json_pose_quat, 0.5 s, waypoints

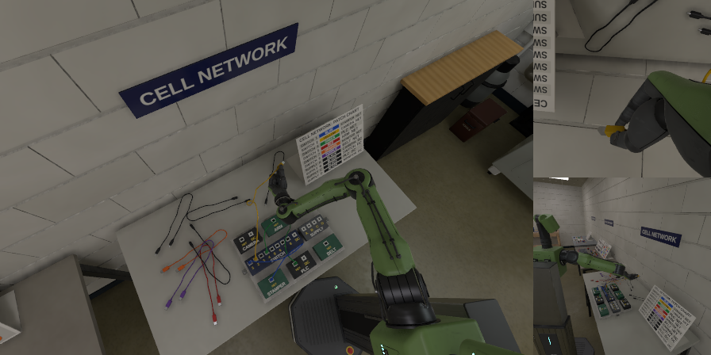R 301 -684 1143, -13 -95 29, 33 -32 -89, 2, tips 15 33 125, 16 55 126, 6 45 63, -10 43 55. Base. Camera 439 -201 2116, -7 -42 -91, -99 12 2
{"arm": {"position": [0.301, -0.684, 1.143], "rotation": [0.098, 0.153, 0.576, -0.797], "gripper": 0.002, "thumb": [0.015, 0.033, 0.125], "index": [0.016, 0.055, 0.126], "middle": [0.006, 0.045, 0.063], "ring": [-0.010, 0.043, 0.055]}, "base": [0.000, 0.000, 0.000]}

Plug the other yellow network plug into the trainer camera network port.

{"arm": {"position": [0.302, -0.684, 1.144], "rotation": [0.097, 0.154, 0.575, -0.797], "gripper": 0.000, "thumb": [0.017, 0.046, 0.122], "index": [0.019, 0.042, 0.121], "ring": [-0.010, 0.043, 0.056]}, "base": [0.000, 0.000, 0.220]}
